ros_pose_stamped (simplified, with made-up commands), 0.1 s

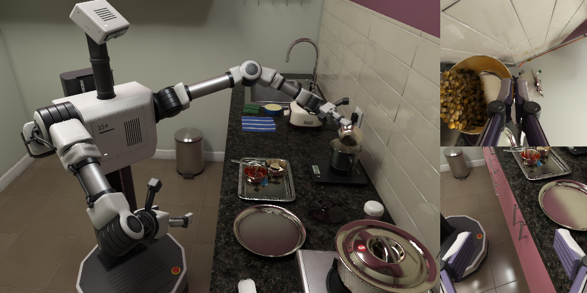R 600 -83 213, -39 78 -48, 88 48 6, 90. L 643 697 241, 94 -33 -2, -13 -44 89, 3. Camera 1173 -418 801, -65 57 -50, 66 76 0
right_pose: {position: {x: 0.5997, y: -0.0830, z: 0.2126}, orientation: {x: -0.428, y: -0.748, z: -0.282, w: 0.423}}
right_gripper: {position: 0.0899}
left_pose: {position: {x: 0.6428, y: 0.6968, z: 0.2409}, orientation: {x: 0.665, y: 0.263, z: 0.527, w: 0.459}}
left_gripper: {position: 0.0029}

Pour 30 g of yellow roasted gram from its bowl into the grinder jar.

right_pose: {position: {x: 0.5998, y: -0.0831, z: 0.2126}, orientation: {x: -0.428, y: -0.748, z: -0.282, w: 0.423}}
right_gripper: {position: 0.0905}
left_pose: {position: {x: 0.6417, y: 0.6958, z: 0.2420}, orientation: {x: 0.665, y: 0.263, z: 0.527, w: 0.460}}
left_gripper: {position: 0.0000}
